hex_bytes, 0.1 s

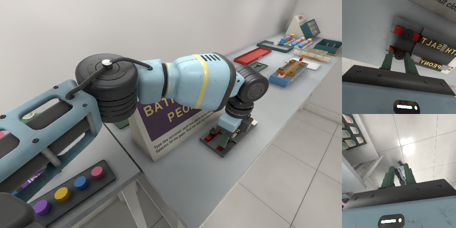R 437 257 -14, -2 100 1, 63 1 -77, 26. L 181 399 337, -1 100 0, 68 1 74, 30. Base. Head 21 40. Camera 1242, 0 65 76, 100 0 0

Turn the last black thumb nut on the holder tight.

800800800800800800C2A8008008007F680567AB9E800800800800800
